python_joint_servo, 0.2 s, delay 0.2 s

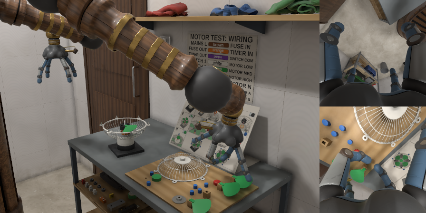R joints 70 59 -102 84 69 -71 30, 647 -417 81, 3 19 -98, 98 -19 0, 18, tips 0 -19 163, 146 0 157, 0 19 164, -140 0 163. L joints -18 70 87 106 -71 -98 3, 561 559 325, 0 0 -100, 0 -100 0, 195, tips 0 110 179, 110 0 179, 0 -110 179, -110 0 179. Torso joints 535. Base. Camera -330 -930 634, 73 62 -28, 64 -77 -1
right.servo_j([1.214, 1.034, -1.783, 1.473, 1.210, -1.238, 0.526])
right.gripper.move(0.018)
right.move_thumb(0.000, -0.019, 0.163)
right.move_index(0.146, 0.000, 0.157)
right.move_middle(0.000, 0.019, 0.164)
right.move_ring(-0.140, 0.000, 0.163)
left.servo_j([-0.307, 1.221, 1.515, 1.856, -1.245, -1.718, 0.056])
left.gripper.move(0.195)
left.move_thumb(0.000, 0.110, 0.179)
left.move_index(0.110, 0.000, 0.179)
left.move_middle(0.000, -0.110, 0.179)
left.move_ring(-0.110, 0.000, 0.179)
torso.move(0.535)
base.move(0.000, 0.000, 0.000)

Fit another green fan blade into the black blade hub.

right.servo_j([1.220, 1.040, -1.766, 1.335, 1.252, -1.213, 0.364])
right.move_index(0.146, 0.000, 0.158)
right.move_ring(-0.146, 0.000, 0.157)
left.servo_j([-0.305, 1.220, 1.516, 1.855, -1.245, -1.718, 0.056])
